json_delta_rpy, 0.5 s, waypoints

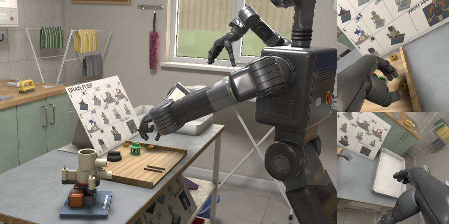R 393 -192 369, 0 0 -100, 100 0 0, 96, tips 15 -12 123, 21 106 124, 4 106 125, -13 107 122, -28 104 102. L 532 96 63, 0 0 -100, -86 -50 0, 28, tips 15 -25 125, 23 -68 125, 7 -69 125, -10 -41 66, -21 -39 60. Base. Camera -451 1282 539, 59 -77 -23, -79 -61 4

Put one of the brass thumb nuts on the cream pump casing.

{"right": {"position": {"x": 0.1, "y": -0.2, "z": -0.1}, "rotation": {"roll": -0.1, "pitch": 0.0, "yaw": 0.0}}, "left": {"position": {"x": -0.5, "y": -1.7, "z": -38.0}, "grip": 0.30, "thumb": {"thumb_x": -0.2, "thumb_y": 0.4, "thumb_z": 0.1}, "index": {"index_x": 0.2, "index_y": 0.1, "index_z": 0.2}, "middle": {"middle_x": 0.0, "middle_y": 0.3, "middle_z": 0.2}, "ring": {"ring_x": 0.0, "ring_y": -0.1, "ring_z": -0.5}, "little": {"little_x": -0.2, "little_y": 0.0, "little_z": -0.4}}, "base": {"forward": 0.0, "left": -0.1, "turn_left": 0.0}}
